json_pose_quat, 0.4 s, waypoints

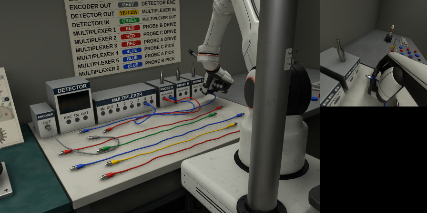R 730 -336 38, 40 4 -92, 11 -99 0, 0, tips 25 52 154, 26 79 157, 9 65 89, -15 61 80, -31 60 72. Base. Camera -376 525 482, 83 -44 -34, -48 -88 -4
{"arm": {"position": [0.730, -0.336, 0.038], "rotation": [0.010, -0.977, -0.054, -0.204], "gripper": 0.000, "thumb": [0.025, 0.052, 0.154], "index": [0.026, 0.079, 0.157], "middle": [0.009, 0.065, 0.089], "ring": [-0.015, 0.061, 0.080], "little": [-0.031, 0.060, 0.072]}, "base": [0.000, 0.000, 0.000]}

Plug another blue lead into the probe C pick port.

{"arm": {"rotation": [0.010, -0.977, -0.053, -0.205], "thumb": [0.026, 0.055, 0.152], "index": [0.026, 0.075, 0.155], "middle": [0.009, 0.064, 0.090], "ring": [-0.015, 0.061, 0.081], "little": [-0.030, 0.059, 0.072]}}
